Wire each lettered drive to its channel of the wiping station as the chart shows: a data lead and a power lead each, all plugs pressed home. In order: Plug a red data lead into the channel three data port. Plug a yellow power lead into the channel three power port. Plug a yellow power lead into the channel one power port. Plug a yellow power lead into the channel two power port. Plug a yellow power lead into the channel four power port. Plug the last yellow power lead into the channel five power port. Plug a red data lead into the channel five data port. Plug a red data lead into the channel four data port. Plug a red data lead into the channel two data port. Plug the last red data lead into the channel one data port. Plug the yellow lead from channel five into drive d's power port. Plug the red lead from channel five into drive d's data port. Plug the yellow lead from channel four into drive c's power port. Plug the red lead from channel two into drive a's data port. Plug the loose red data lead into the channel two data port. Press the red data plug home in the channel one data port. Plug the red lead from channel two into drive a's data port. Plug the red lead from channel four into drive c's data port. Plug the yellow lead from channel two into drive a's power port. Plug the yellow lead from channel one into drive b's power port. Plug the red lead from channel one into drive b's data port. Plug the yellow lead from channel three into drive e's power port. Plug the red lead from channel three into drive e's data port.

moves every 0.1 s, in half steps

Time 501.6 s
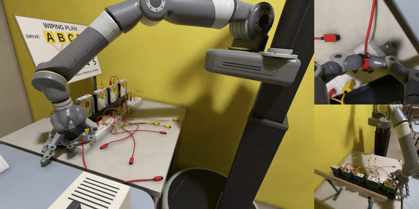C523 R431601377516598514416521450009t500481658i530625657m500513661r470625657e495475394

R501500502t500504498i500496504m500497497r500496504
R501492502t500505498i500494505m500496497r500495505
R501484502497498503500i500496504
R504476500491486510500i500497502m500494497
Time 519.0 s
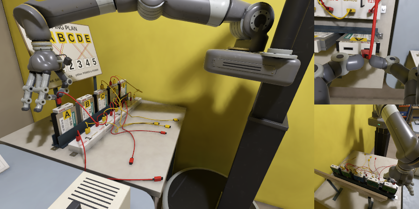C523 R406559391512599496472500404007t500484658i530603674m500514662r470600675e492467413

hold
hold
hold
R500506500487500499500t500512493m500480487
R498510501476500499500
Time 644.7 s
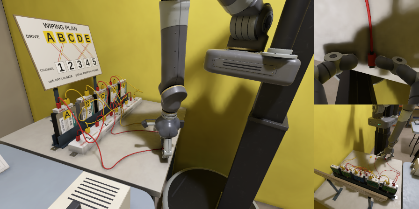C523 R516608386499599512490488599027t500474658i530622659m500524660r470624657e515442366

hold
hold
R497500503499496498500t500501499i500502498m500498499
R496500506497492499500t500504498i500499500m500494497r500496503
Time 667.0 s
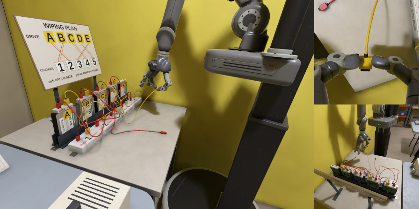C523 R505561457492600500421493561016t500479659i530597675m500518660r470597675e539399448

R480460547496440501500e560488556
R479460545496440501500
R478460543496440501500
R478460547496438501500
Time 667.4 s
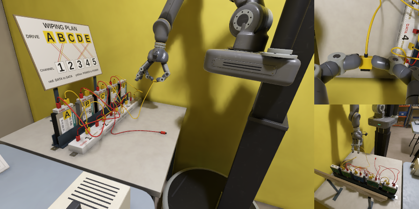C523 R500552467492600494402493519016t500479659i530595676m500518660r470595676e552397459

R472466554494434502500
R466474561494432500500
R461486565494432500500
R456496569494430500500
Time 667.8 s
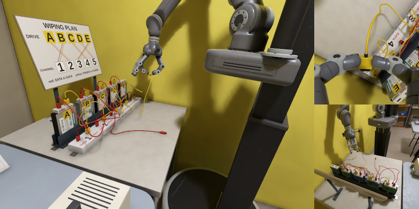C523 R494547479496599488404493473016t500479659i530595676m500518660r470595676e559403473

R452502570493430498500
R450504571492430497500
R448506572492430497500
R448506572494430496500
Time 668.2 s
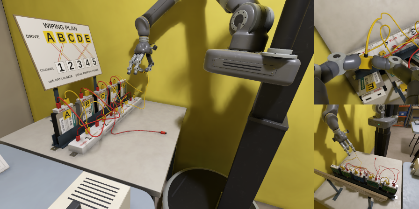C523 R483548495506598482432491427016t500479659i530595676m500518660r470595676e553419486

R450506569496432495500
R448508565496434495500
R448516559498442494500
R448528553498454494500
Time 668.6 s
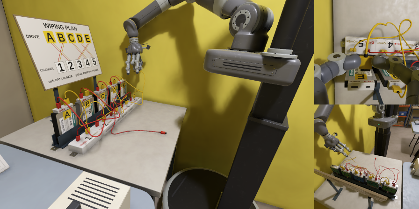C523 R471551511520597484479488403016t500479659i530595676m500518660r470595676e540435490

R446540543499468492500
R447550534501478491500
R450558526500484494500
R459560522500490496500
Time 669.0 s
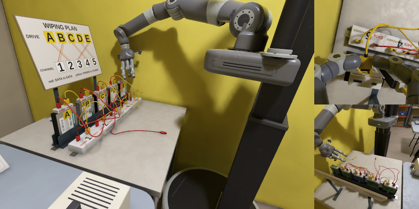C523 R460562518528595485494486401016t500479659i530595676m500518660r470595676e523458486

R471556513501494497500
R481548507
R483524505502500506500
R481500507503500514500
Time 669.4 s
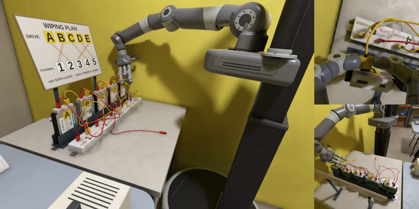C523 R455570520527595486495487401016t500479659i530595676m500518660r470595676e517473482

R484486508504500520500
R483480507501500523500
R481480505499500526500
R483482505500500528500
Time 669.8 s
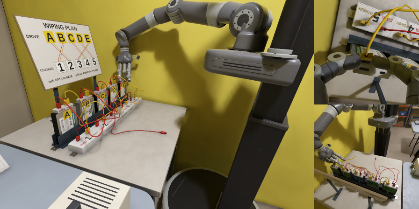C523 R452567521513598487498487401016t500479659i530595676m500518661r470595676e525462488

R486480503501500525500e554460535
R487478501500502522500e547468527
R492474501499502513500
R496466500501504504500
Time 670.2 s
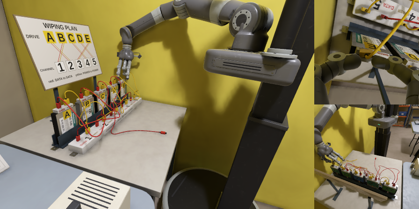C523 R449561522498599487498487401016t500479659i530595676m500518661r470595676e533454494

R496458500504512494500
R491454499508520486500
R481478501510528481500
R475508501509532479500
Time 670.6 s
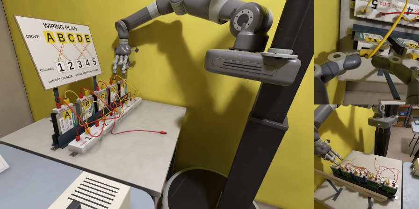C523 R446554522506600493480494402016t500479659i530595676m500518661r470595676e528451488

R481528501509522484500
R489530500507510491500
R497518499
hold
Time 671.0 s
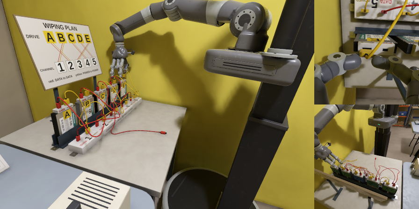C523 R444559522512599496472499404016t500479659i530595676m500518661r470595676e520459483

R500502500502500499500
hold
hold
R501504497500500496500
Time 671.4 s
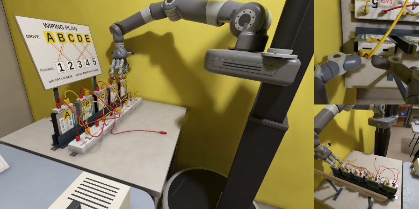C523 R444560522513599497472500404016t500479659i530595676m500518661r470595676e520459483

R498506494502502493500
R496508495
R497506499501500497500
R501504502
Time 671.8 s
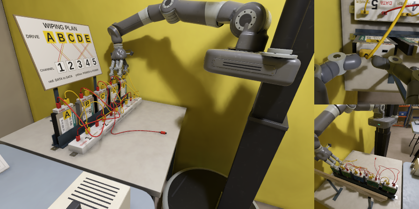C523 R444561521516599497471502404016t500479659i530595676m500518661r470595676e517463481

hold
hold
hold
R499502503
hold
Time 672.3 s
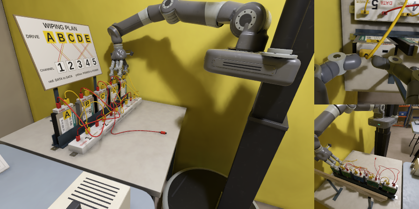C523 R444561521516599497471502404016t500479659i530595676m500518661r470595676e517464481

R499504503
R498504501
R500504500
R498506501
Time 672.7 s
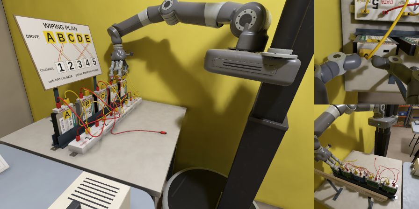C523 R444562522516599497471502404016t500479659i530595676m500518661r470595676e516465481

R497508499
R499510498
hold
R499508498
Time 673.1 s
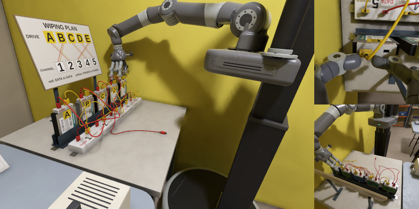C523 R443563522516599497471502404016t500479659i530595676m500518661r470595676e516465480

hold
hold
R501508497t500515490m500477487
R500510496t500519487m500472482
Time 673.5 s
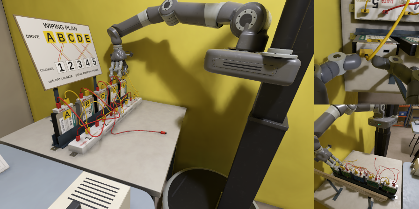C523 R443563522516599498471502404016t500479658i530595676m500518661r470595676e516465480

R499512496m500471481
R499516496
R500520496m500470480r500499501
R500522496
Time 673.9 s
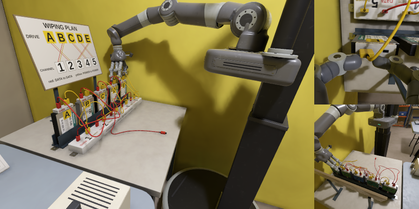C523 R443564521516599498471502404016t500480657i530595676m500519662r470595676e516466480

R503520497t500518489
hold
Rt500516492i500499500
hold
R502516499
R502512499m500468478
R502508499
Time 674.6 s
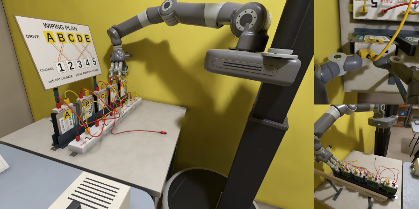C523 R443564521516599497471502404016t500481656i530594676m500520662r470595677e516466480

R501504504
R502504506t500516492m500467476
R504508505
R504512505
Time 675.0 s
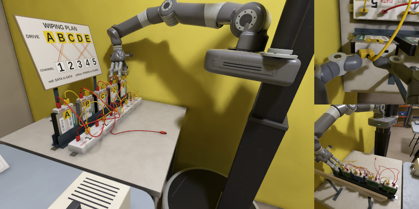C523 R443564521516599497471502404016t500481656i530594676m500520662r470595677e516466480

R504518505
R506522504
R506524504
R506524504t500517491m500468478
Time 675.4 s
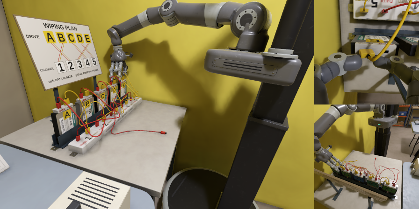C523 R443564521515599497471502404016t500481656i530594676m500520662r470595677e516466480

hold
hold
R503520503
R503514503
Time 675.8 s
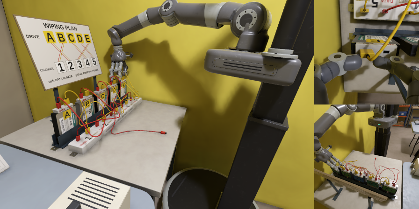C523 R443564522515599497471502404016t500480657i530594676m500520660r470595677e516467480

R503506503
R504502505t500519488m500470481
R504504505
R504510505
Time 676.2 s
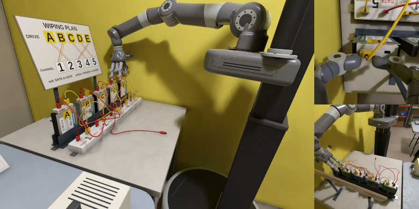C523 R443564522516599497471502404016t500479659i530594676m500519660r470595677e516466480

R506516504
R506522504m500471482
R506524504
R505526502
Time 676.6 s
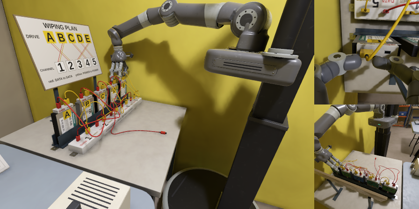C523 R443565522515599497471502404016t500480658i530594676m500519660r470595677e516467480

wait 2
R504520500
R502512499
R499506498
R499500496t500514492m500476487
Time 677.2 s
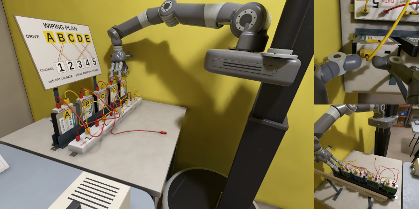C523 R443565522516599497471502404016t500480658i530594676m500519660r470595677e516467480

R499500496t500505497m500491496
Rt500499500m500501500
Rt500498499m500503499
R499500498t500497500m500504500
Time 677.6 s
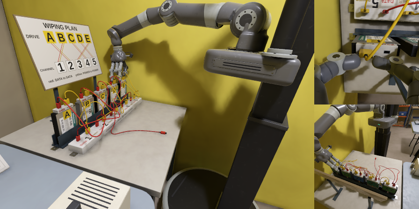C523 R443565522516599497471502404017t500478658i530594676m500519659r470595677e516466480

hold
Rt500497499i500502499r500502499
Ri500510495r500510495
Ri500516492m500501500r500517491
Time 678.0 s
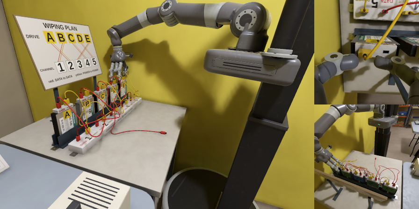C523 R443564521516599497471502404024t500475658i530600673m500522660r470600674e516466480

Rt500500501i500521488r500522486
Rt500500501i500515490
Ri500513490r500512490
Ri500509493r500508494
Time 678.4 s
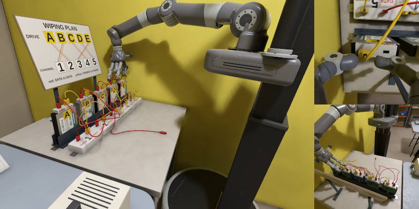C523 R443564521516599497471502404025t500475658i530620661m500522660r470620660e516466480

R500498500t500498499m500503500
R500488500r500503498
R500476500i500501499
R504454499t500499500
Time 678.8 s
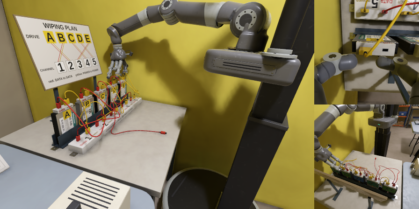C523 R443561521516599497471502404029t500473657i530624658m500525660r470624657e516464480

R507436497
R518426491498506501500i500502498e528436513
R531430481498514501500t500504500i500502498m500496500
R543454468499528503500t500503500i500499500m500497499
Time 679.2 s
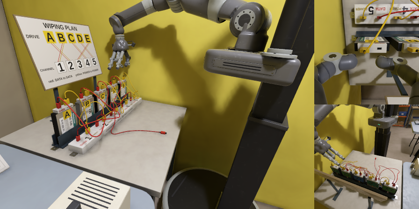C523 R447547519515599497466502406028t500473658i530625657m500525660r470624658e522449482

R553480454497542503500t500507497i500494505m500489495r500498502
R560494444495550504500t500501500i500501500m500498500r500501499
R566500438496556506500t500505498i500497503m500491497r500498501
R571502434498562505500t500498501i500503498m500501502r500502498
